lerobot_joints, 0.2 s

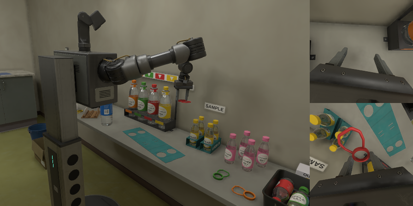R joints 119 48 -118 107 -72 15 97, 519 -346 309, 8 9 -99, -77 64 0, 49. L joints 89 63 -123 89 -24 -6 -81, 596 484 115, 52 -14 -84, -26 -96 0, 81. Torso joints 778. Base. Camera -578 -1040 629, 74 62 -27, 65 -76 4
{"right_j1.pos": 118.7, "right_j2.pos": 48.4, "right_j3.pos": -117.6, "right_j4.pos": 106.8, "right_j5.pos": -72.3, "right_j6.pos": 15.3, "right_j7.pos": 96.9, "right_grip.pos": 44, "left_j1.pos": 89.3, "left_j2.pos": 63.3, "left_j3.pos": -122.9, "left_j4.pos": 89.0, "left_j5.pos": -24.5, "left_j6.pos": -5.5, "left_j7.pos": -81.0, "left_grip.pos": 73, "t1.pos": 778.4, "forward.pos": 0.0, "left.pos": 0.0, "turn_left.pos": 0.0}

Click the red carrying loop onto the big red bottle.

{"right_j1.pos": 120.1, "right_j2.pos": 40.7, "right_j3.pos": -116.3, "right_j4.pos": 105.1, "right_j5.pos": -71.6, "right_j6.pos": 17.6, "right_j7.pos": 113.5, "right_grip.pos": 35, "left_j1.pos": 86.3, "left_j2.pos": 62.0, "left_j3.pos": -123.0, "left_j4.pos": 87.1, "left_j5.pos": -22.2, "left_j6.pos": -6.7, "left_j7.pos": -79.1, "left_grip.pos": 73, "t1.pos": 778.4, "forward.pos": 0.0, "left.pos": 0.0, "turn_left.pos": 0.0}
